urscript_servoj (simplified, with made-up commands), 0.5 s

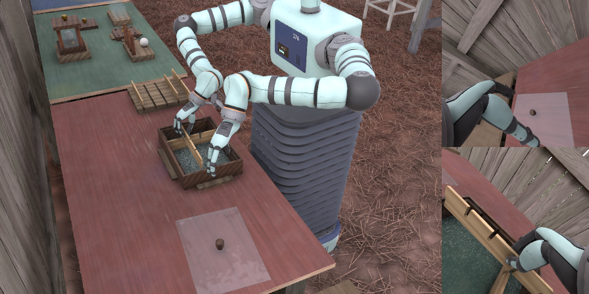R joints 81 36 -89 106 60 -89 132, 492 -22 86, 8 8 -99, 100 -5 7, 1, tips 13 33 104, 18 47 105, 3 47 105. L joints 85 77 -77 108 90 -97 119, 535 326 232, 0 0 -100, -81 -58 0, 81, tips 13 10 103, 18 -89 104, 3 -90 105. Torso joints 281. Base. Camera 912 1065 922, -36 -70 -61, -89 46 0
right: servoj([1.4140, 0.6288, -1.5579, 1.8578, 1.0397, -1.5527, 2.3064])
right: rq_move(251)
right: set_thumb([0.013, 0.033, 0.104])
right: set_index([0.018, 0.047, 0.105])
right: set_middle([0.003, 0.047, 0.105])
left: servoj([1.4828, 1.3484, -1.3455, 1.8901, 1.5697, -1.6926, 2.0831])
left: rq_move(0)
left: set_thumb([0.013, 0.010, 0.103])
left: set_index([0.018, -0.089, 0.104])
left: set_middle([0.003, -0.090, 0.105])
set_torso([0.281])
set_base([0.000, 0.000, 0.0000])

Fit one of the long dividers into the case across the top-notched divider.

right: servoj([1.3962, 0.6016, -1.5676, 1.8269, 1.0215, -1.5534, 2.3090])
right: rq_move(255)
right: set_thumb([0.014, 0.046, 0.099])
right: set_index([0.017, 0.039, 0.102])
right: set_middle([0.004, 0.043, 0.103])
set_base([0.000, 0.000, 0.0001])
